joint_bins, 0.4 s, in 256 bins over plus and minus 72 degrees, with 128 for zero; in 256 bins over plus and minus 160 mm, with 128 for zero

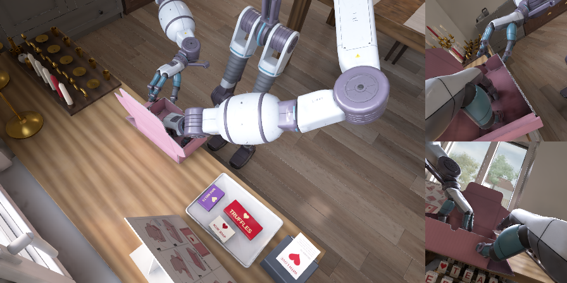R joints 17 46 -66 118 -65 -57 112, 481 -83 820, 68 24 -69, 72 -6 69, 49, tips 60 35 151, 30 125 155, 6 85 156. L joints 77 45 -103 98 96 -34 -45, 546 82 782, -2 1 -100, -6 100 1, 28, tips 21 -33 152, 30 -80 153, 6 -83 153. Torso joints 552. Camera 956 563 1720, -44 -34 -83, -68 73 6

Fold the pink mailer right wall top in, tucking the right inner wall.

146 142 121 130 155 160 122 68 127 136 126 128 128 128 129 123 127 128 128 128 128 128 128 128 76 128 128 128 128 128 128 128 128 128 128
